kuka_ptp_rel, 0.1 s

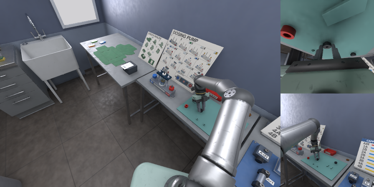R joints 25 69 35 65 -51 91 -16, 588 -155 23, -48 -31 -82, 53 -85 0, 29. Torso joints 577. Base. Camera 9 169 730, 65 17 -74, 25 -97 0

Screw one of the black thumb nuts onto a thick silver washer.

PTP_REL {A1 0.05, A2 -0.38, A3 0.05, A4 0.15, A5 0.15, A6 0.19, A7 -0.07}
GRIP(24.4)
